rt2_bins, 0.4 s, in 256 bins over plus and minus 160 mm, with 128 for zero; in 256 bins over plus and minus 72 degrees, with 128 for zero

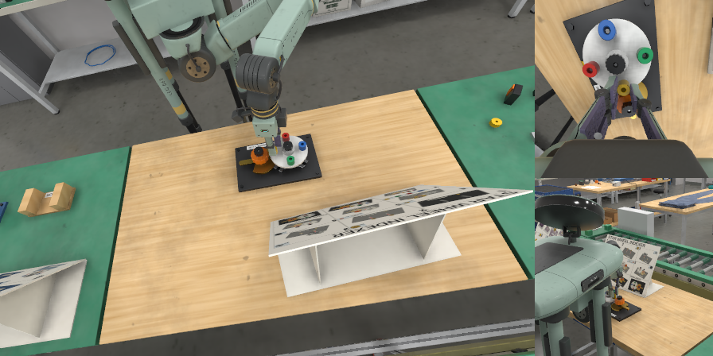R 572 82 91, -1 0 -100, 84 -54 -1, 20. Base. Camera 989 -40 674, -49 10 -86, 42 89 -14

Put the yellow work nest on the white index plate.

0 128 128 124 128 128 128 255 128 128 128
